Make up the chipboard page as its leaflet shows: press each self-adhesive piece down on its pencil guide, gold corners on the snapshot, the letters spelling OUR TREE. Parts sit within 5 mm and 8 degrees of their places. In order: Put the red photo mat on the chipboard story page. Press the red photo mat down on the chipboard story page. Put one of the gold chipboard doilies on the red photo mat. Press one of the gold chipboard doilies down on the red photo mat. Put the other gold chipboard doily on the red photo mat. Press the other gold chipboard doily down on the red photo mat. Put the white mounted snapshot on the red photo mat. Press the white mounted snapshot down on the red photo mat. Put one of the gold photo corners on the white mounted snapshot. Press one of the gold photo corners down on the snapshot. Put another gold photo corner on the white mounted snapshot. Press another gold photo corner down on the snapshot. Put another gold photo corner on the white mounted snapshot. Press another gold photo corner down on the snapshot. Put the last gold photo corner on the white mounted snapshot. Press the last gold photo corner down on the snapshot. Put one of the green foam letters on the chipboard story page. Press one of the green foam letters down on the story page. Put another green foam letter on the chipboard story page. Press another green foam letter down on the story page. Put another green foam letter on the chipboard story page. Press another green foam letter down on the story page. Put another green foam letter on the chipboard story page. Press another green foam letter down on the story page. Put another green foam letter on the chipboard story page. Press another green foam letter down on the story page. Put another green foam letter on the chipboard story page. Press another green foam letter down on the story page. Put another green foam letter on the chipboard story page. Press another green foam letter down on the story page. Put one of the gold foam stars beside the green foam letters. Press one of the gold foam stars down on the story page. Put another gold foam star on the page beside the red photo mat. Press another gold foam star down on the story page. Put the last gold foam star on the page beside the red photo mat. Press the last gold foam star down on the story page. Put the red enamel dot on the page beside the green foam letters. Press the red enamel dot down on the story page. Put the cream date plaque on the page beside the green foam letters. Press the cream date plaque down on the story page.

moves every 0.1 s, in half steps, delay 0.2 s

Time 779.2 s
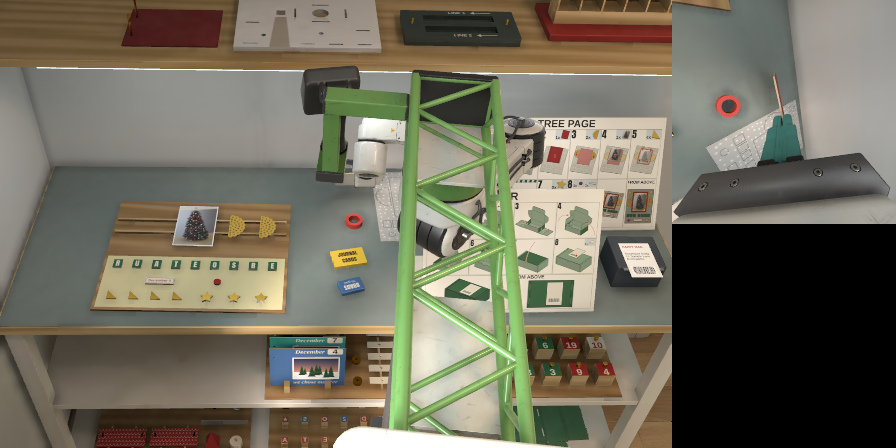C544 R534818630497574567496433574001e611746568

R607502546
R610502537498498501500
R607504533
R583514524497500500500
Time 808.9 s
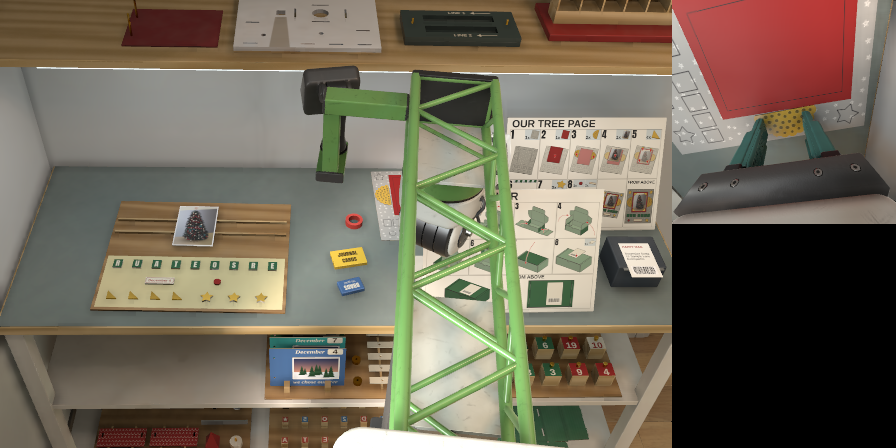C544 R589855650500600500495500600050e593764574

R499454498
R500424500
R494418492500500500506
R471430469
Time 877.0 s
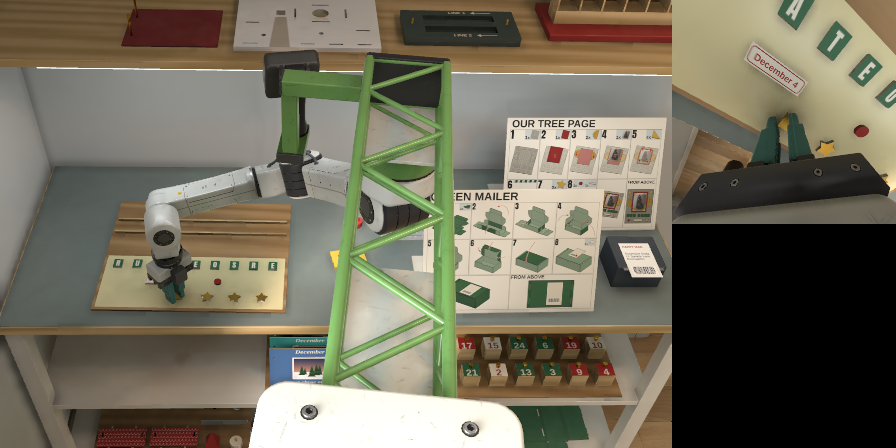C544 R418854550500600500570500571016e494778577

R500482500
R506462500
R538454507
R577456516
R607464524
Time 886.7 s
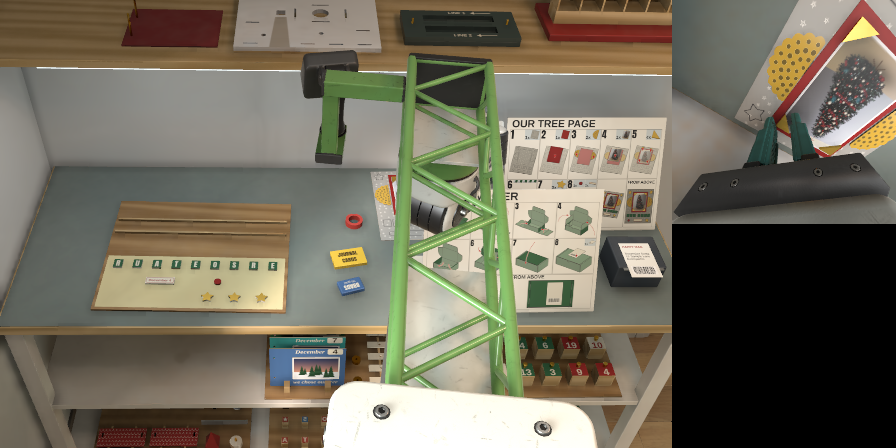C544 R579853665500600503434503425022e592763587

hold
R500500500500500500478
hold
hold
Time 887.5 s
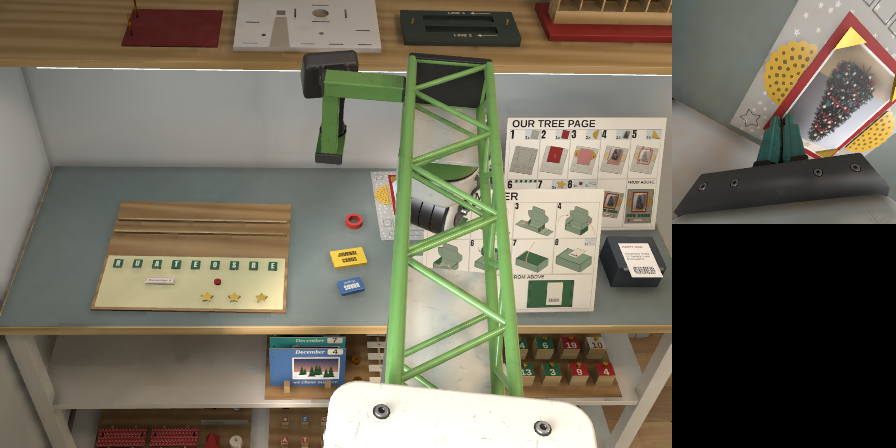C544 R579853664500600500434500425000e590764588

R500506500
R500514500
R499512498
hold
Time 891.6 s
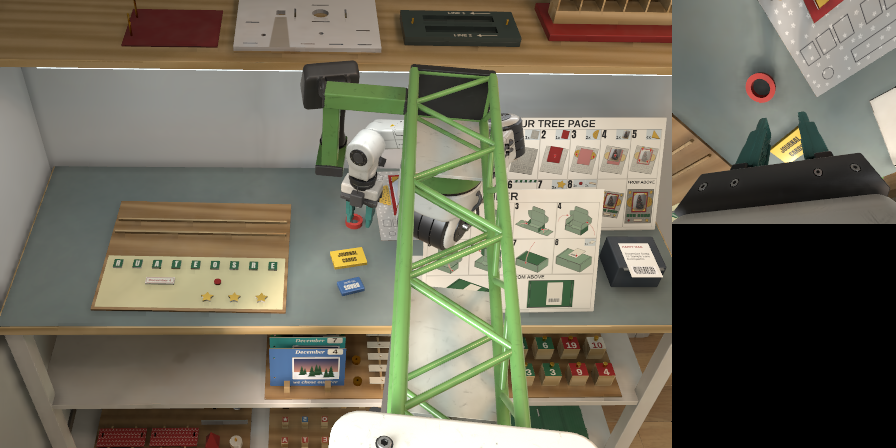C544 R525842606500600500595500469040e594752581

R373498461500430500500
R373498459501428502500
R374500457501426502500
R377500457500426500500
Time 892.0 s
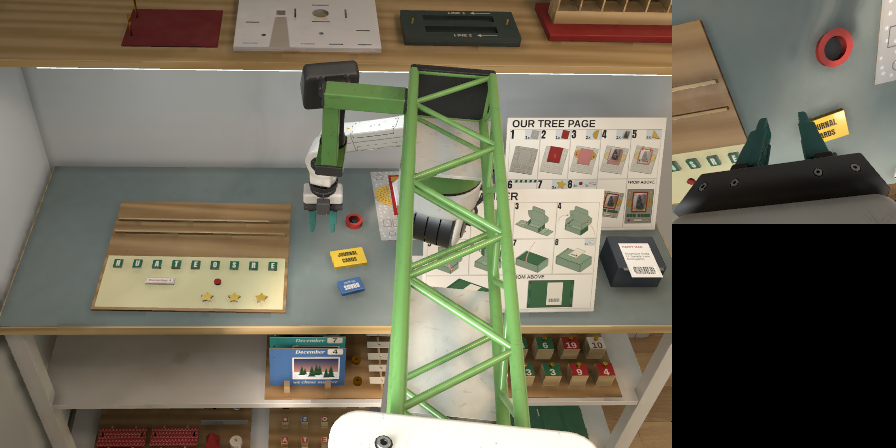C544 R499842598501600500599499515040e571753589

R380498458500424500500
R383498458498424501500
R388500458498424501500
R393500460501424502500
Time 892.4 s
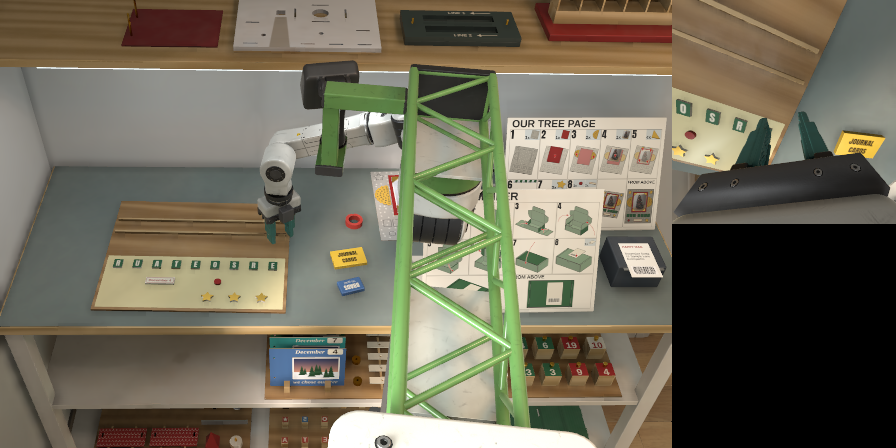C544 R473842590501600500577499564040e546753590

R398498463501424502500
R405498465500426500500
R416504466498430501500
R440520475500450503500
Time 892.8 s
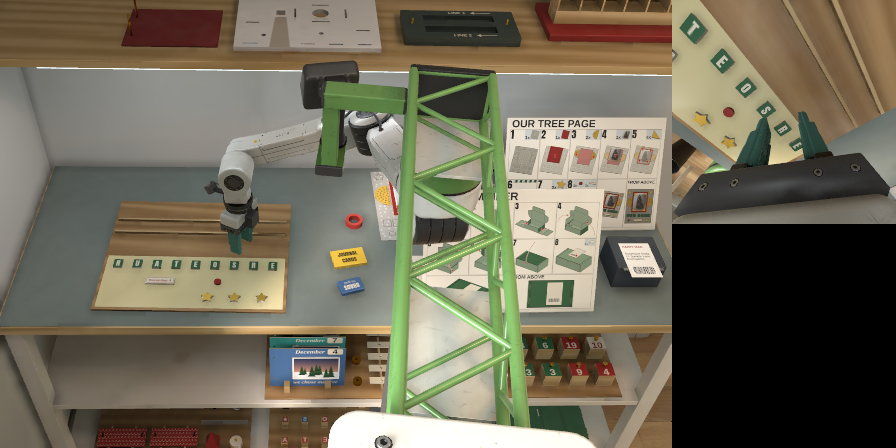C544 R451842582501600500532500595040e525754585

R467536486501472502500
R488528495500488500500
hold
R501500502
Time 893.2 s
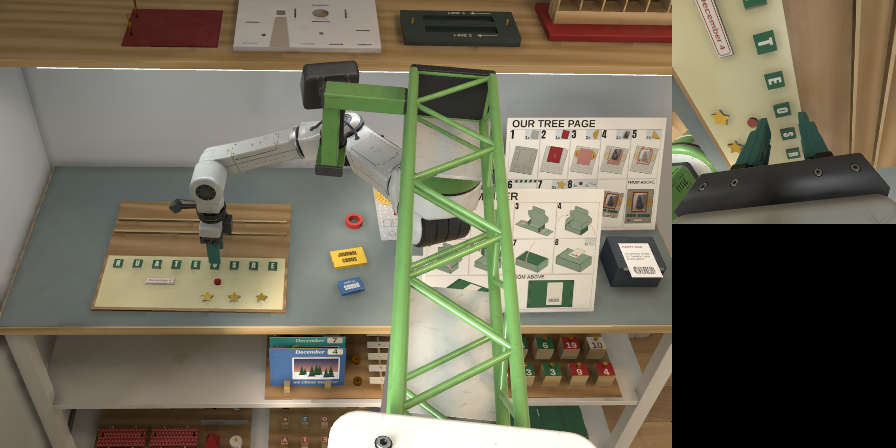C544 R440847577501600500500500600040e515758580

R502500499501500502500
hold
hold
R501514502
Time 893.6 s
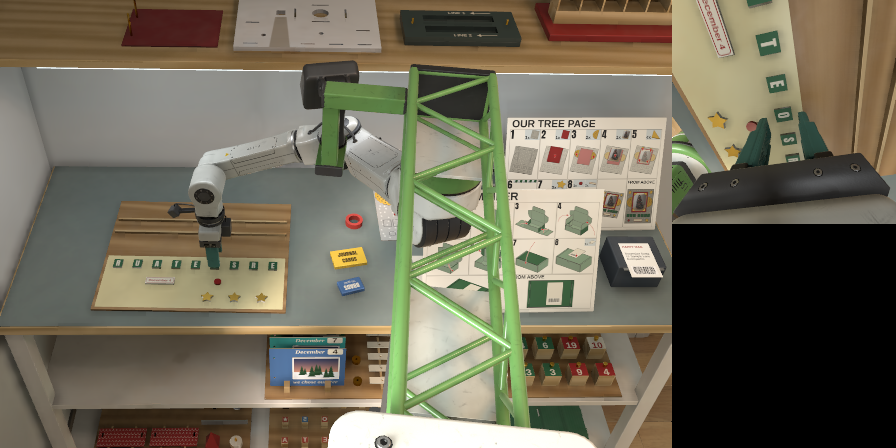C544 R439848577500600500500500600040e516758580

R501530502
R502532499
R500524500
R500512500
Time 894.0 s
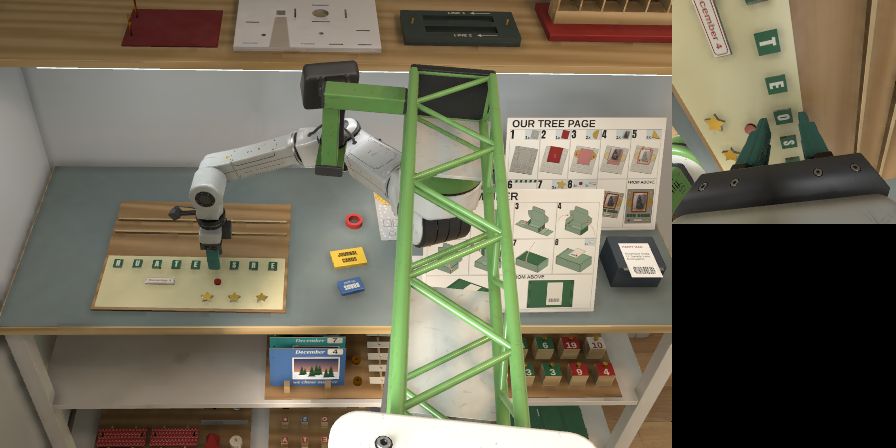C544 R440852577500600500500500600040e515761579

hold
hold
R500500500500500500480
hold
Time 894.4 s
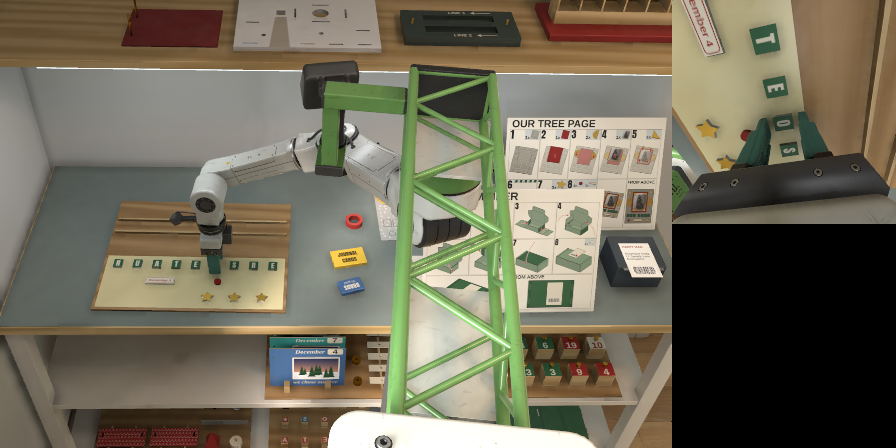C544 R440854577500600500500500600040e515762579

hold
hold
hold
hold
hold
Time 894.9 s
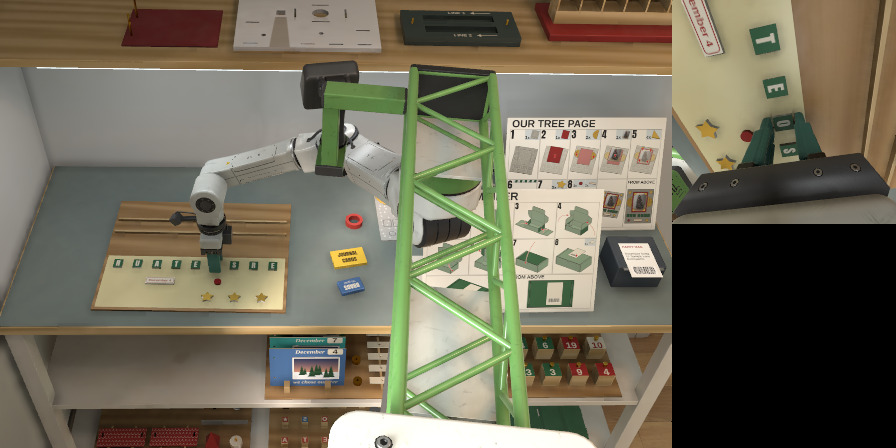C544 R439854577500600500500500600026e515762578

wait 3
R500480500
R507462505
R537460529
R572474554500498500500
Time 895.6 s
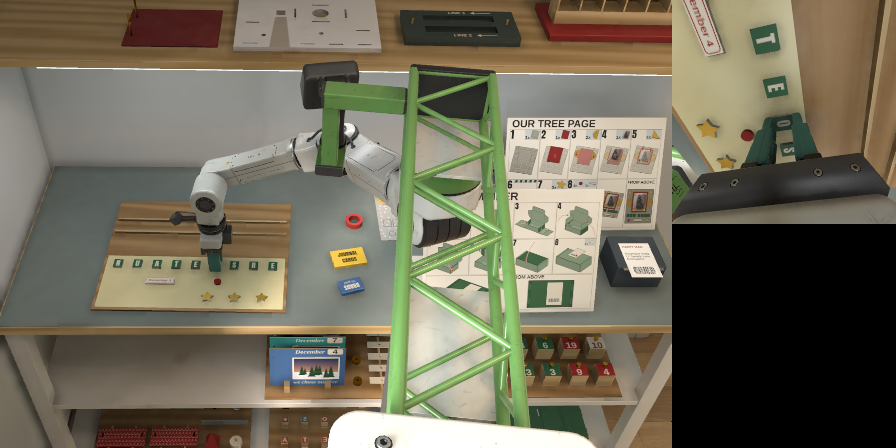C544 R440852577500600500500500600025e516759580

R599488570
R613496574499498498500
R621500571499498498500
R624500565500498500500
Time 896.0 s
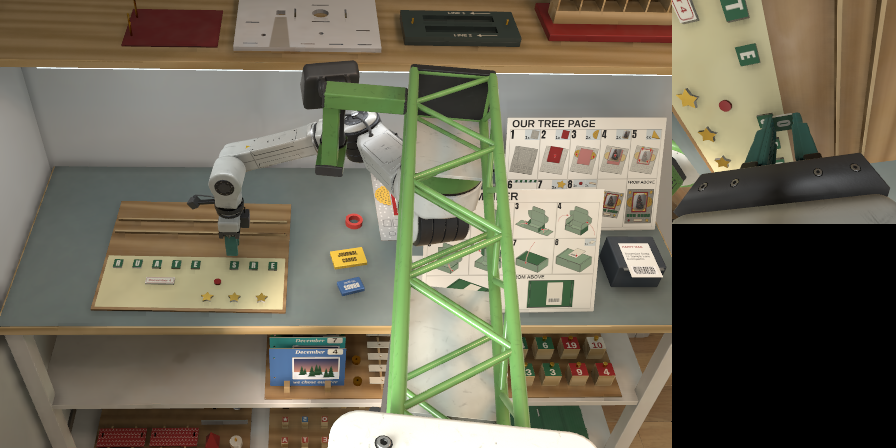C544 R456847589500600500499500600025e535756587

R626500561500498500500
R630498557
R631500552499498498500
R631500546500498500500
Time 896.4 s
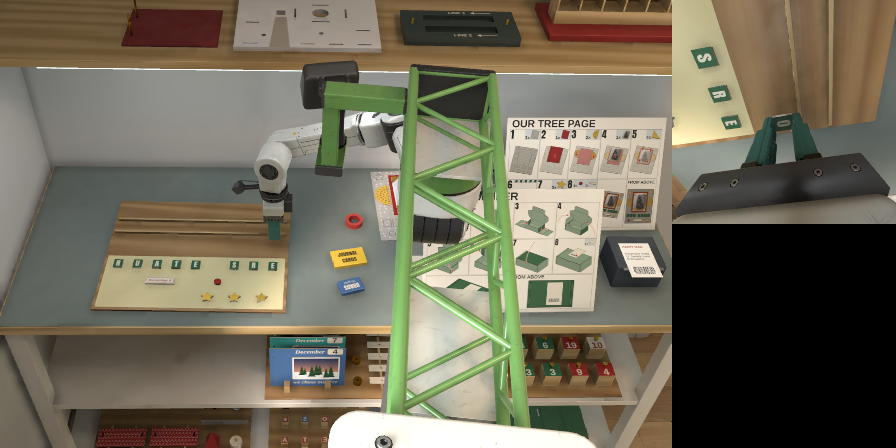C544 R482847602500600500497500600025e559753590

R633500542500498500500
R634498541500498500500
R635498538
R635498535500498500500
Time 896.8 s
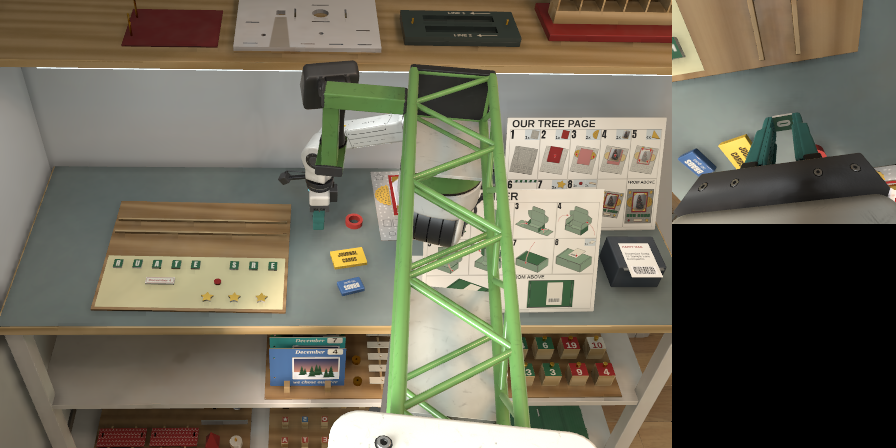C544 R510847612500600500496500600025e582750586

R635498532e593498458
R628502530499498498500e582500457
R598512522
R564518514
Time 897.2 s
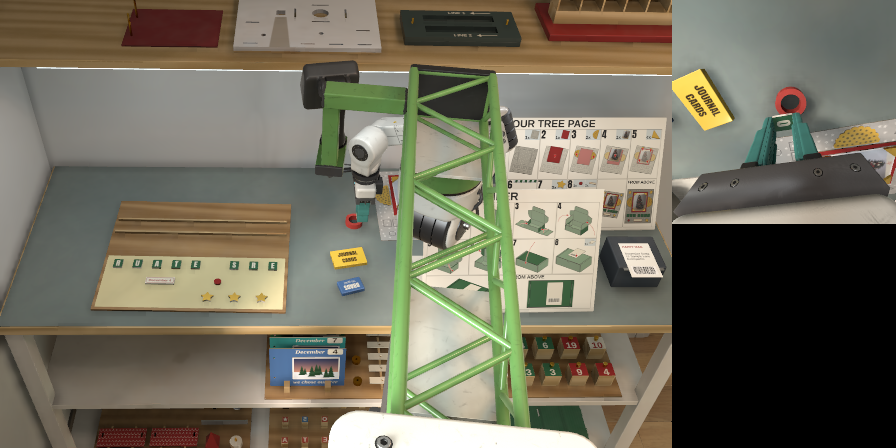C544 R539847618500600500495500600025e602749578

R531514505
hold
hold
hold
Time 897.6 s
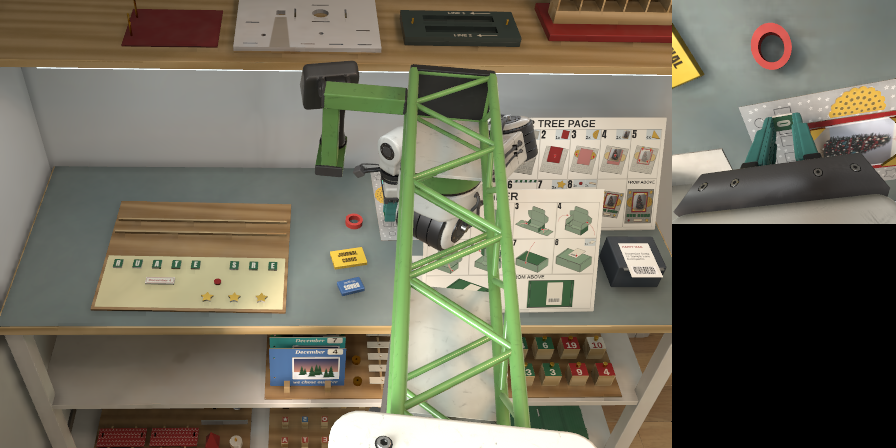C544 R550850621500600499494501600025e605750575

R499514498
R499526498
R499528498
R499520498501500502510
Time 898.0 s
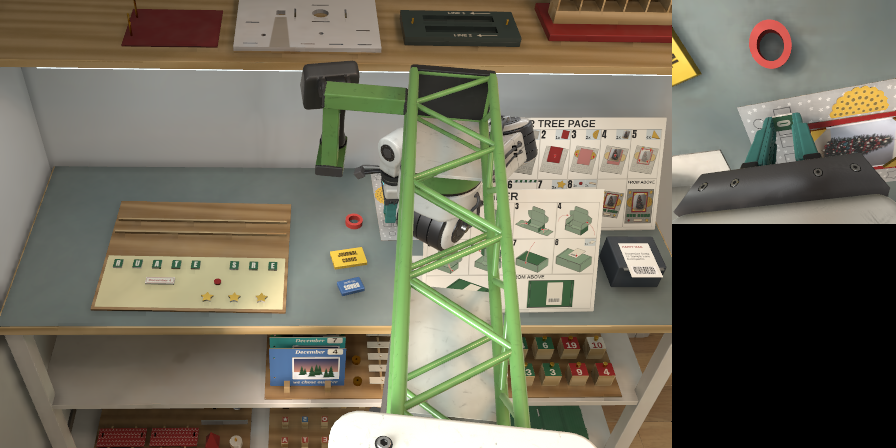C544 R550852621500600499494501600025e605752575

R499510498501500502506
hold
R500500500
hold
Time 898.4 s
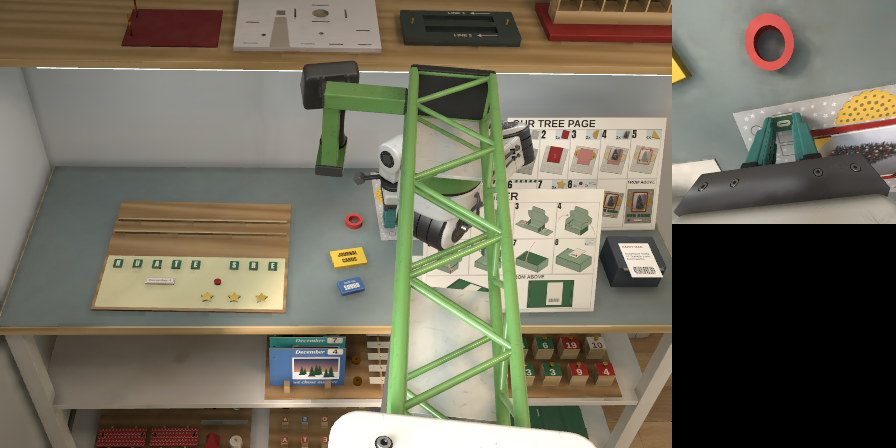C544 R550855621500600500494500600025e604754575

hold
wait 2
R500492500
R500488500500500500481
R500490500
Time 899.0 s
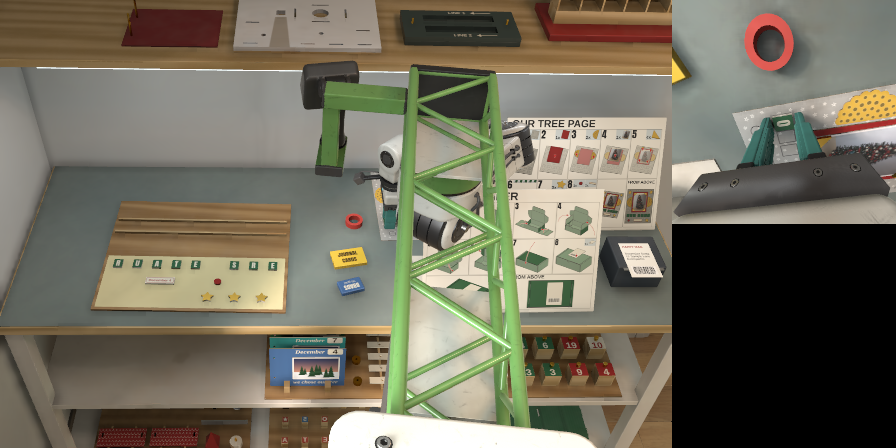C544 R550855621500600500494500600031e604754575

hold
hold
hold
hold
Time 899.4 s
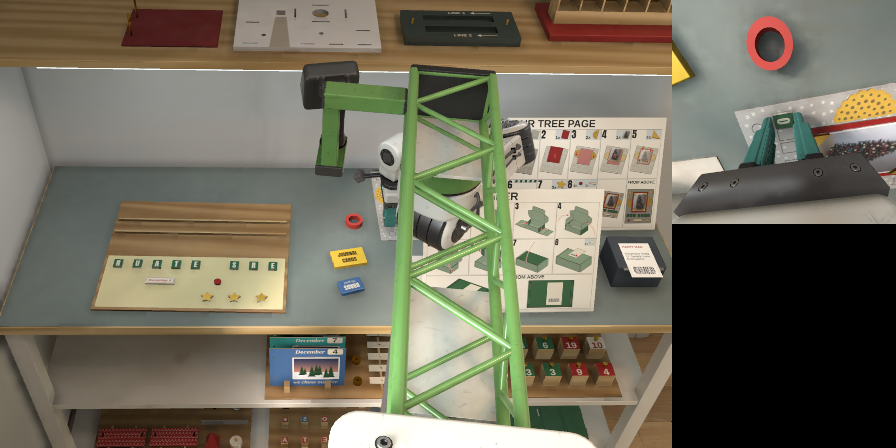C544 R550854621500600500494500600019e605753575

hold
R500506500
R500514500
R499512498
hold
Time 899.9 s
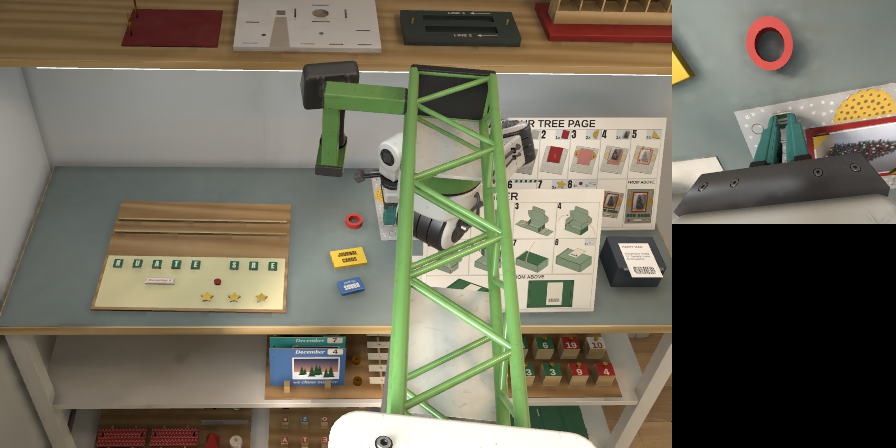C544 R550854621500600500494500600012e604754575

hold
R497480497
R488454492500500500528
R451450476
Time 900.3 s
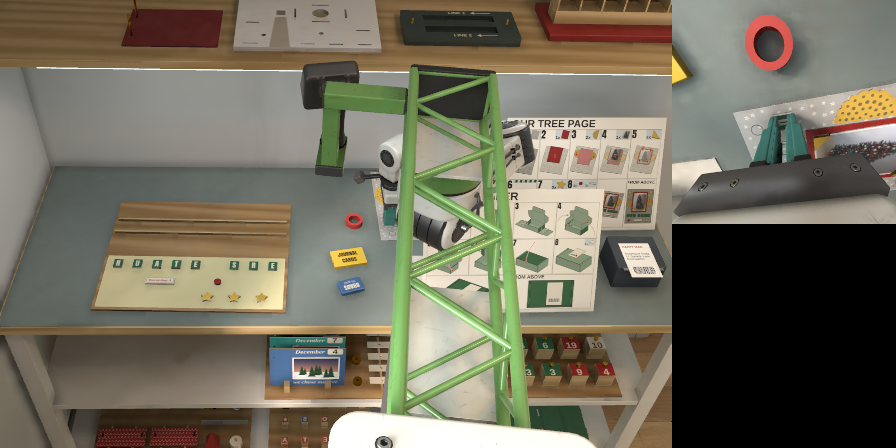C544 R550854620500600500494500600012e605753575

R410470456
R381488444
R374496439
R370498437500502500500
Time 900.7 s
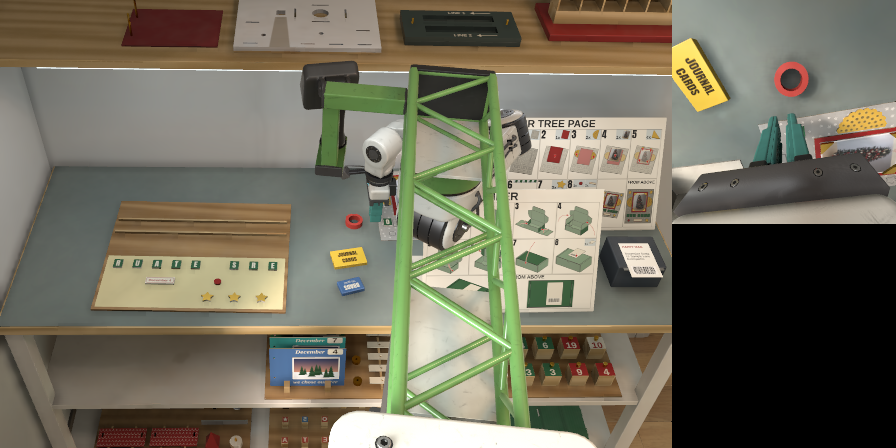C544 R534846613500600500494500600022e598748580

R370498437
R369498438
R371496441500502500500
R370494443
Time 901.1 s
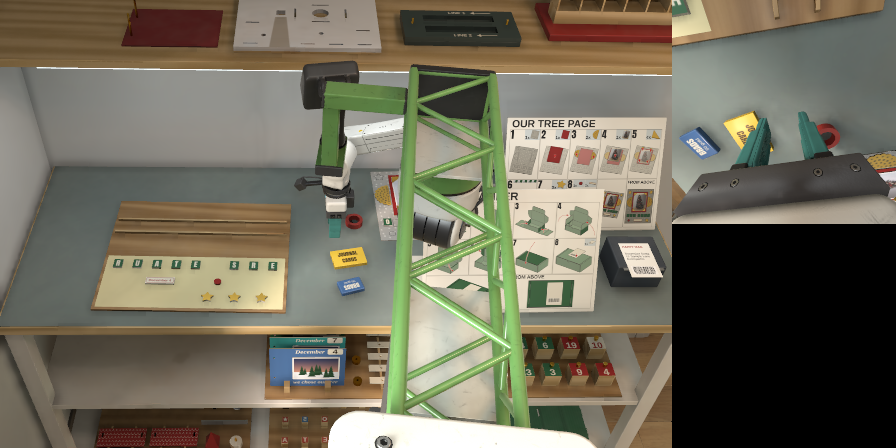C544 R506846600500600500495500600040e579751587

R370496443
R367494442
R371492444500502500500
R370492445
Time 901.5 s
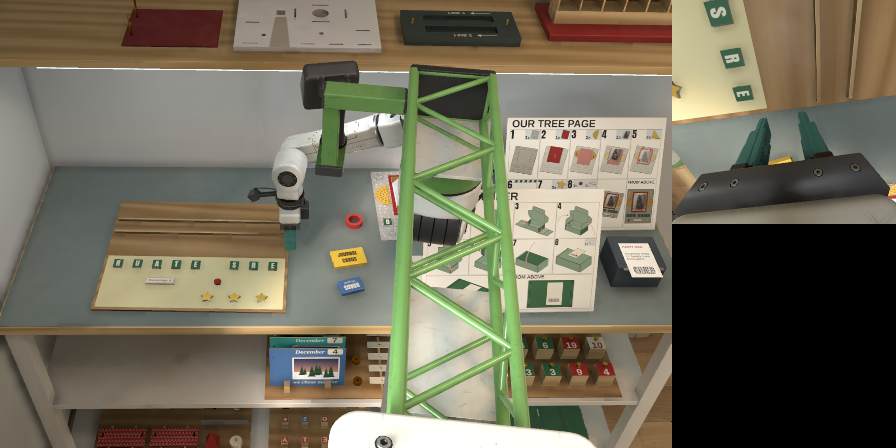C544 R479845589500600500496500600040e554753590

R378494449
R400494459
R429494472
R464496486
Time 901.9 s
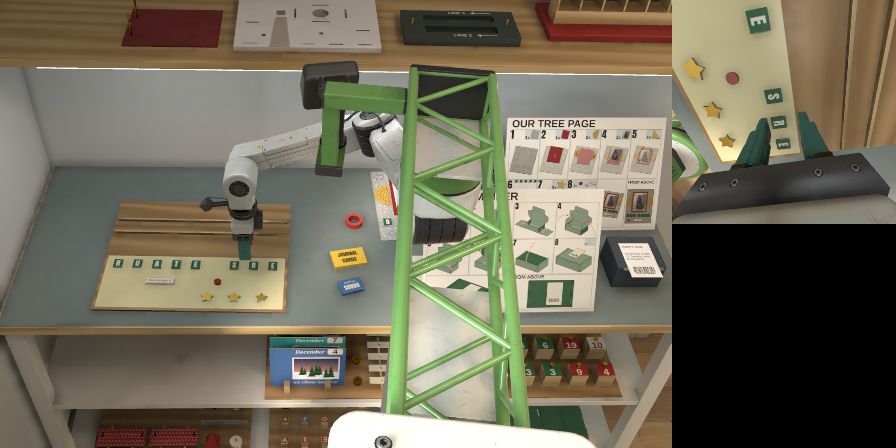C544 R453844578500600500497500600040e530755586

R488498495
hold
hold
hold
R503500500500502500500
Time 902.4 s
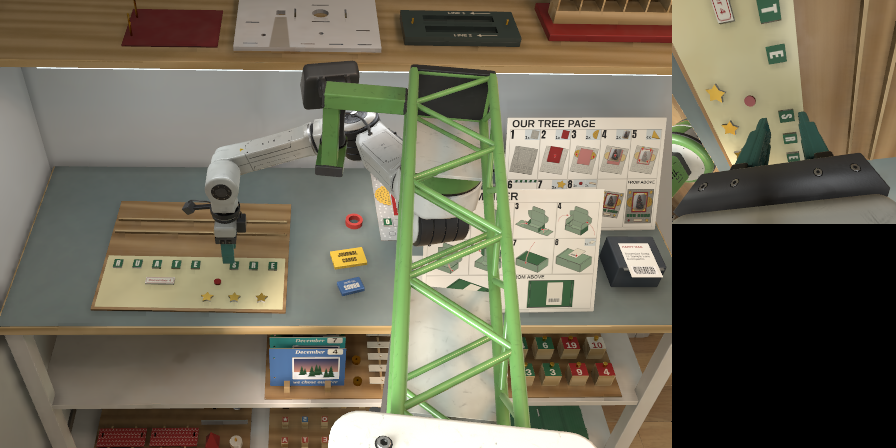C544 R448843576500600500497500600040e525756585

hold
B499506500
B499517500
B498528500
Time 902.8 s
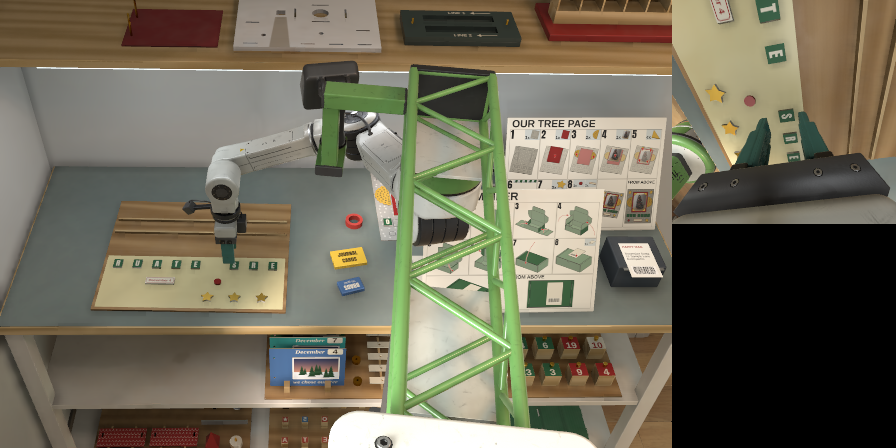C544 R448843576500600500498500600040e525756585

R497500500 B497536500
B496541500
B495543500
B496543500
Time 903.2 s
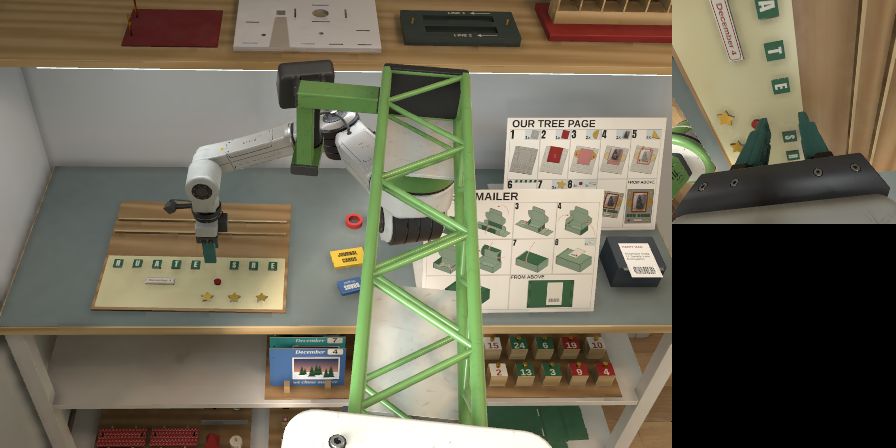C544 R433844577500600500497500600040e509756585

B497539500
B497531500
B498521500
B499510501
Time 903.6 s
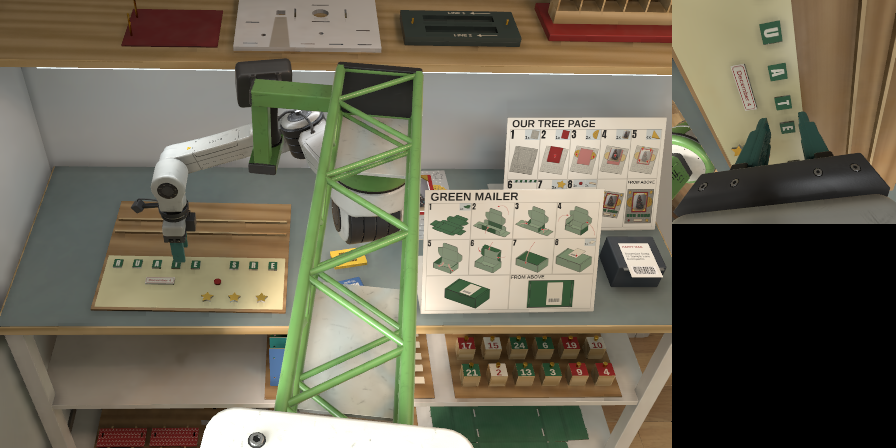C544 R416844577500600500498500600040e492756585

hold
hold
hold
hold
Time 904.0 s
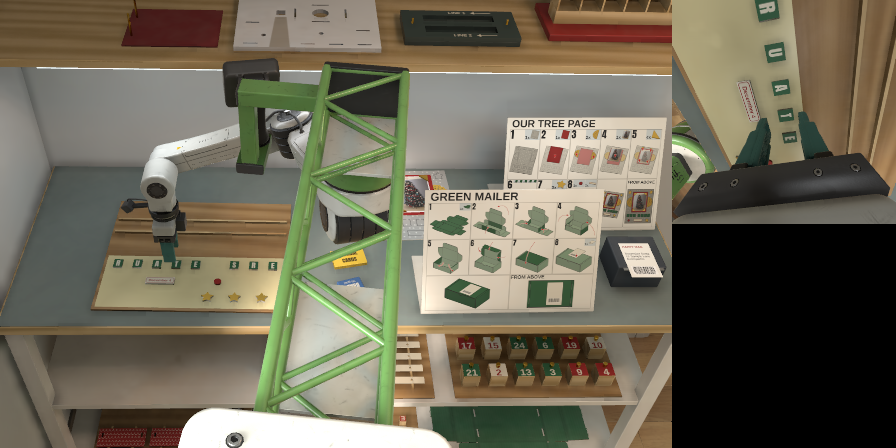C544 R413844577500600500497500600040e490756585

hold
R473500499
R445500500500502500500
R415500499
R405502499500502500500
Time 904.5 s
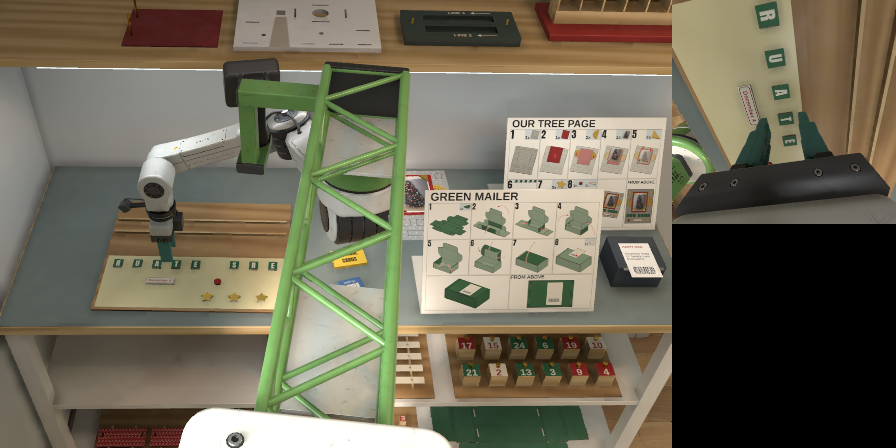C544 R407844577500600500498500600040e485756583

R423514499
R455526499501502502500
R482522500
hold
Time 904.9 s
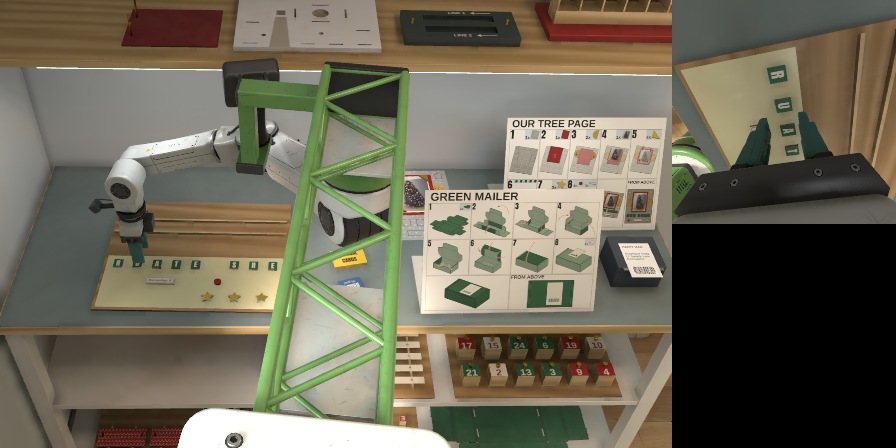C544 R393847577500600500499500600040e470759574

hold
hold
R500514503
R500530503
R500534500
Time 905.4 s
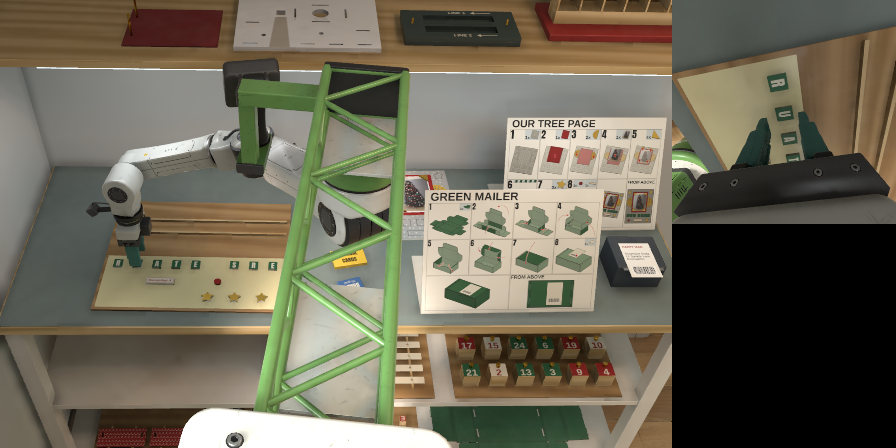C544 R392848577500600500499500600040e469761573

R500524500
R500512500
hold
hold
